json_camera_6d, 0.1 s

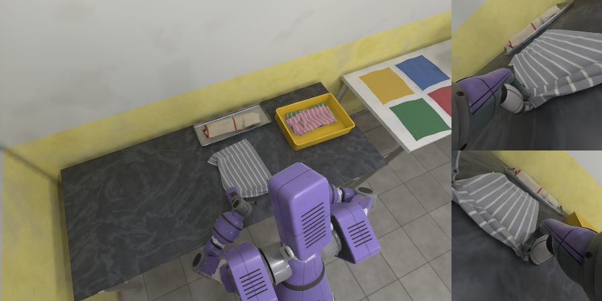R 280 209 1359, -1 46 89, -38 -82 42, 0, tips 15 43 123, 21 56 126, 4 55 124, -13 52 122. L 45 259 1328, -1 46 89, 39 82 -42, 0, tips 16 -40 125, 23 -52 126, 4 -50 126, -13 -50 122. Base. Camera 1308, 0 -49 -87
{"right": {"position": [0.280, 0.209, 1.359], "rotation": [-0.925, 0.332, -0.184, -0.379, -0.824, 0.421], "gripper": 0.000, "thumb": [0.015, 0.043, 0.123], "index": [0.021, 0.056, 0.126], "middle": [0.004, 0.055, 0.124], "ring": [-0.013, 0.052, 0.122]}, "left": {"position": [0.045, 0.259, 1.328], "rotation": [0.923, -0.336, 0.189, 0.386, 0.821, -0.421], "gripper": 0.000, "thumb": [0.016, -0.040, 0.125], "index": [0.023, -0.052, 0.126], "middle": [0.004, -0.050, 0.126], "ring": [-0.013, -0.050, 0.122]}, "base": [0.000, 0.000, 0.000]}

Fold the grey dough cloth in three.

{"right": {"position": [0.280, 0.210, 1.359], "rotation": [-0.925, 0.332, -0.184, -0.380, -0.823, 0.422], "gripper": 0.024, "thumb": [0.015, 0.026, 0.124], "index": [0.021, 0.067, 0.126], "middle": [0.004, 0.068, 0.125], "ring": [-0.012, 0.064, 0.121]}, "left": {"position": [0.045, 0.259, 1.328], "rotation": [0.923, -0.337, 0.189, 0.386, 0.821, -0.421], "gripper": 0.022, "thumb": [0.015, -0.026, 0.124], "index": [0.022, -0.066, 0.125], "middle": [0.004, -0.065, 0.125], "ring": [-0.013, -0.068, 0.123]}, "base": [0.000, 0.000, 0.000]}
